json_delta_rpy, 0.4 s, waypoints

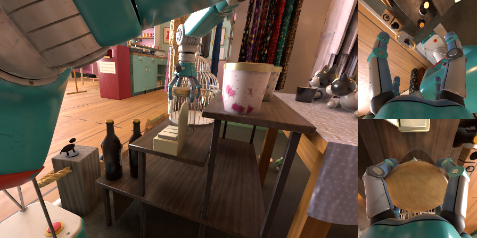R 561 -305 361, -1 -1 -100, 71 71 -1, 99, tips 0 -57 123, 55 0 123, 0 55 123, -56 0 123. L 419 1 617, 0 0 -100, 0 -100 0, 126, tips 0 73 123, 73 0 123, 0 -73 123, -73 0 123. Camera -36 -494 478, 90 31 -32, 34 -94 6

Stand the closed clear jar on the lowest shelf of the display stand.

{"right": {"position": {"x": -0.6, "y": 1.4, "z": 3.5}, "grip": 0.62, "thumb": {"thumb_x": 0.0, "thumb_y": 16.8, "thumb_z": 0.4}, "index": {"index_x": -26.5, "index_y": 0.0, "index_z": -1.8}, "middle": {"middle_x": 0.0, "middle_y": -26.7, "middle_z": -1.8}, "ring": {"ring_x": 26.1, "ring_y": 0.0, "ring_z": -1.2}}, "left": {"position": {"x": 0.1, "y": 0.0, "z": -0.2}}}
